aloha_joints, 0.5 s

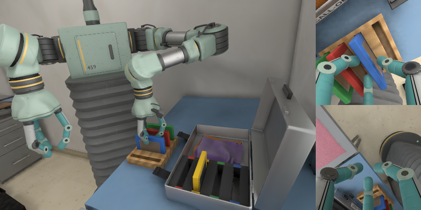R joints 99 34 -101 103 -114 100 53, 493 -154 977, -1 0 -100, -96 28 1, 22, tips 0 -19 146, 16 10 147, -17 9 147. L joints 87 32 -103 122 -129 95 21, 395 113 880, 0 0 -100, 75 -67 0, 35, tips 0 25 147, 22 -13 147, -22 -13 146. Torso joints 376. Base. Camera 943 16 1204, -91 23 -35, 29 95 -11
[1.513, 0.560, -1.789, 2.127, -2.255, 1.660, 0.362, 0.24, 0.000, 0.025, 0.147, 0.022, -0.013, 0.147, -0.022, -0.013, 0.146, 1.735, 0.599, -1.760, 1.798, -1.994, 1.740, 0.932, 0.16, 0.000, -0.019, 0.146, 0.016, 0.010, 0.147, -0.017, 0.009, 0.147, 0.376, 0.000, 0.000, 0.000]

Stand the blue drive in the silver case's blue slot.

[1.507, 0.562, -1.793, 2.127, -2.262, 1.656, 0.364, 0.18, 0.000, 0.017, 0.147, 0.015, -0.009, 0.147, -0.016, -0.009, 0.146, 1.735, 0.599, -1.760, 1.798, -1.994, 1.740, 0.932, 0.16, 0.000, -0.020, 0.147, 0.017, 0.010, 0.147, -0.017, 0.010, 0.147, 0.376, 0.000, 0.000, 0.000]
